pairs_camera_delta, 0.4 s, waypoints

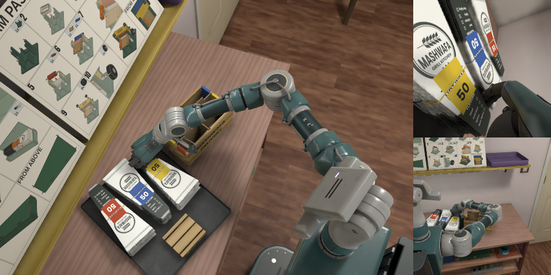R -217 57 1372, -35 11 93, -63 70 -32, 74, tips 15 2 124, 24 91 125, 6 91 125, -10 41 66, -21 39 60. Base. Camera 1317, -4 -45 -89

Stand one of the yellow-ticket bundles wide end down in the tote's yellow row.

position x=+0 y=+2 z=+5 rotation rx=-0.1 ry=+0.6 rz=+1.2 grip=-11 thumb thumb_x=+0 thumb_y=+8 thumb_z=+0 index index_x=+0 index_y=-2 index_z=+0 middle middle_x=+0 middle_y=-7 middle_z=+0 ring ring_x=+0 ring_y=+0 ring_z=+0 little little_x=+0 little_y=+0 little_z=+0 | base forward=+0 left=+0 turn_left=+0.0
